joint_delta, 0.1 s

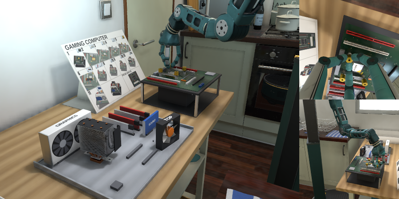R joints 60 21 81 11 -63 165, 338 -412 141, 1 0 -100, -69 72 0, 11, tips 0 -14 152, 13 7 152, -11 6 152. Torso joints 824. Base. Camera 431 759 488, 0 -91 -41, -100 0 0

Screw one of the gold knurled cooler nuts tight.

R499501500498499497489t500503499i495497498m505497498 B500500500
